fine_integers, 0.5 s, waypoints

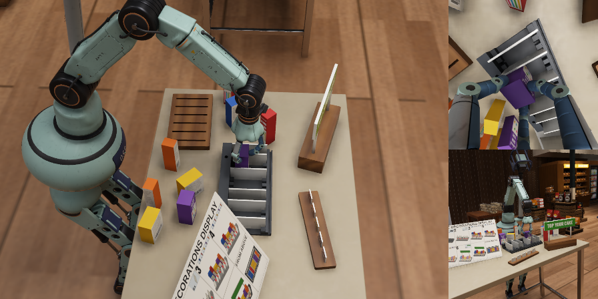R 491 -96 106, -5 1 -100, 50 -87 -4, 43, tips 0 -36 146, 14 8 145, -31 18 146. Base. Camera 537 -1206 1389, -7 65 -75, 100 7 -2
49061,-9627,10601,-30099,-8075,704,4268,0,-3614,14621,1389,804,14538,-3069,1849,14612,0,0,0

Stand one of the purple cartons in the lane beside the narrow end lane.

49061,-9627,10201,-30100,-8075,700,4949,0,-4058,14634,1816,1037,14568,-3432,2096,14633,13,24,-8
